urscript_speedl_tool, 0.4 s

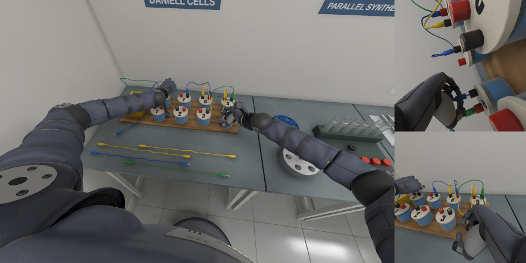R 106 531 464, -66 74 13, 19 0 98, 9, tips 18 30 106, 18 64 107, 7 44 74, -10 41 66, -21 39 59. L -183 523 697, -51 43 74, -82 0 -57, 1, tips 16 -35 106, 18 -57 108, 6 -45 63, -10 -43 56, -22 -41 51. Base. Camera 644, 0 80 60, 100 0 0

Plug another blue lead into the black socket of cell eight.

speedl(in_tool([0.000, 0.000, 0.000, 0.00, 0.00, 0.00]), a=5) # right
rq_move(231) # right
set_thumb([0.000, 0.000, 0.000]) # right
set_index([0.000, 0.000, 0.000]) # right
set_middle([0.000, 0.000, 0.000]) # right
set_ring([0.000, 0.000, 0.000]) # right
set_little([0.000, 0.000, 0.000]) # right
speedl(in_tool([0.031, 0.007, 0.018, 0.00, 0.00, 0.00]), a=5) # left
rq_move(255) # left
set_thumb([0.005, -0.019, -0.015]) # left
set_index([0.004, 0.019, -0.018]) # left
set_middle([0.000, 0.000, 0.000]) # left
set_ring([0.000, 0.000, 0.000]) # left
set_little([0.000, 0.000, 0.000]) # left
set_base([0.000, 0.000, 0.000])
